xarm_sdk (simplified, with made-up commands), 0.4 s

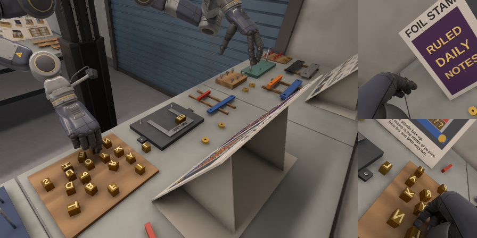R 370 -259 883, 0 1 -100, 100 1 0, 15, tips 15 26 124, 15 68 126, 6 43 75, -10 40 66, -21 39 59. L 543 187 1089, 0 0 -100, -100 0 0, 96, tips 15 12 123, 21 -106 124, 4 -106 125, -13 -107 122, -28 -104 102. Base. Camera 826 -433 1305, -51 63 -59, 75 66 5
right.set_servo_cartesian([370.2, -259.2, 882.6, -179.8, -0.6, 90.7])
right.set_gripper_position(131)
right.move_thumb(14.6, 25.8, 124.5)
right.move_index(15.3, 67.9, 125.7)
right.move_middle(6.4, 43.3, 74.8)
right.move_ring(-10.2, 40.3, 66.1)
right.move_little(-21.4, 38.9, 59.3)
left.set_servo_cartesian([542.7, 187.2, 1088.9, 179.8, 0.0, -90.0])
left.set_gripper_position(850)
left.move_thumb(15.1, 12.0, 123.1)
left.move_index(21.1, -105.7, 124.2)
left.move_middle(4.0, -106.2, 125.3)
left.move_ring(-12.5, -106.9, 121.5)
left.move_little(-28.1, -104.4, 102.2)
base.move(0.0, 0.0, 0.0)

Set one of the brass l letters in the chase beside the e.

right.set_servo_cartesian([370.2, -259.3, 882.7, -179.8, -0.6, 90.7])
right.set_gripper_position(22)
right.move_thumb(15.7, 33.3, 123.0)
right.move_index(15.8, 61.0, 124.2)
right.move_middle(6.3, 43.3, 72.7)
right.move_ring(-10.2, 40.2, 65.8)
right.move_little(-21.1, 38.9, 59.3)
left.set_servo_cartesian([542.9, 187.1, 1088.8, 179.8, -0.1, -90.0])
base.move(-0.1, 0.1, 0.0)
